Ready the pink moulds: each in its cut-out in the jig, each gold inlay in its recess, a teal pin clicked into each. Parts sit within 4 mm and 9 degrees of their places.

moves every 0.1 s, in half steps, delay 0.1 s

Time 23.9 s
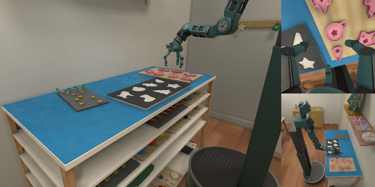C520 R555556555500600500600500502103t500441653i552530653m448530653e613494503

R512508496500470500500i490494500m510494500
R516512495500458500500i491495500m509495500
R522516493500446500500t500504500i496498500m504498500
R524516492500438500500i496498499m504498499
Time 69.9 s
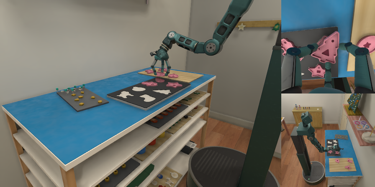C520 R530568533500600501593500536066t500460652i536521652m464521652e600523503

R493500374497444500500
R495500375497446500500
R495502375497446500500
R493500376499446498500
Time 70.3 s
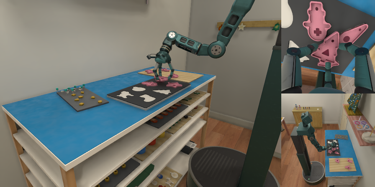C520 R529568506500600500571500571066t500460652i536521652m464521652e601525495

R494500384499448498500
R494500394498452501500
R496504420498464501500
R498510446497476500500
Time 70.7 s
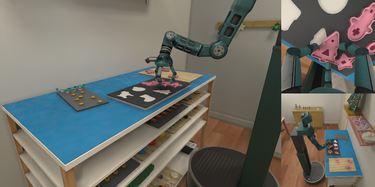C520 R527568484500600501542499591066t500460652i536521652m464521652e599524489

R500514470497488500500
R499516488
hold
R500502503500500500500
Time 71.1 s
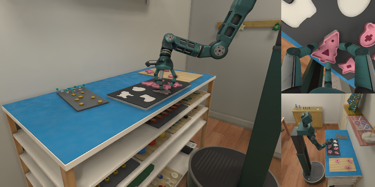C520 R527571480500600500537500593065t500460652i536521652m464521652e599524488

R500500503
hold
R500500500
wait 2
R501504502500502500500
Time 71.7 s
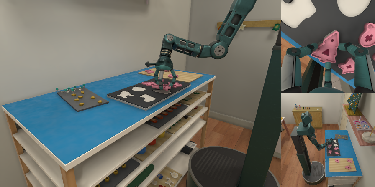C520 R527571480500600500537500593064t500459652i535520652m465520652e599524488

R503510500500504500500
R503512500500504500500
R501512502500504500500
R500512500
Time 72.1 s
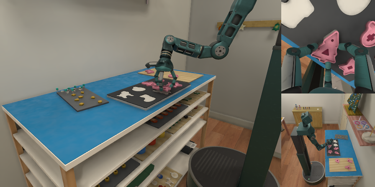C520 R528574480500600500540500592064t500459652i535520652m465520652e600525488

R500512500
R500508500
R500506500t500505499i496497500m504498500
Rt500502500i499499500m501499500
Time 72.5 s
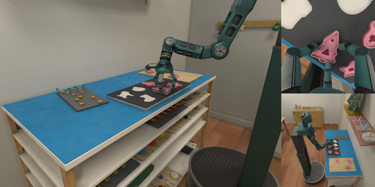C520 R528576480500600500540500592064t500459652i535520652m465520652e600525488

Rt500499500i501500500m499500500
Rt500498500m499501500
Rt500498500i501501500m498501500
Rt500498500i502501500m498501500
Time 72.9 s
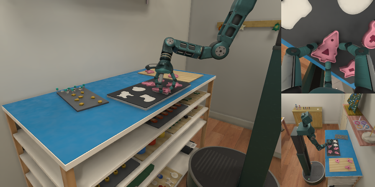C520 R528576480500600500540500592068t500457653i536521652m464521652e600525488

Rt500496500i504502500m496502500
Rt500497500
hold
Rt500499500
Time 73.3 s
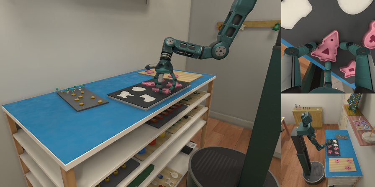C520 R528576480500600500540500592075t500454653i540523652m461523652e600525488

Rm499501500
hold
hold
Ri501501501
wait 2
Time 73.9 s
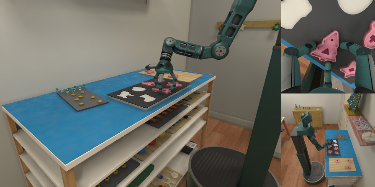C520 R528576480500600500540500592077t500453653i541524653m460523652e600525488

Rt500505500i496497500m504498501
hold
Rt500505500
Rt500505500i495497500m505497500
Rt500501500m505497500
